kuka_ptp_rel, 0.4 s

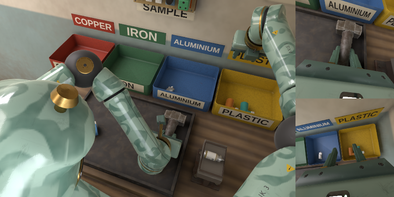R joints 120 25 -101 54 -108 82 -3, 736 -218 253, 50 7 -86, 16 -99 1, 48. L joints 115 -16 -124 101 -155 96 106, 482 -75 27, 75 7 -66, 9 -100 0, 29. Torso joints 262. Base. Camera 86 -189 711, 58 29 -76, 45 -89 0

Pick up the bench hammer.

R: PTP_REL {A1 0.19, A2 0.29, A3 -0.03, A4 0.69, A5 -0.13, A6 0.02, A7 0.40}
L: PTP_REL {A1 2.78, A2 2.30, A3 2.83, A4 2.68, A5 1.55, A6 -0.41, A7 -1.64}
L: GRIP(0.0)
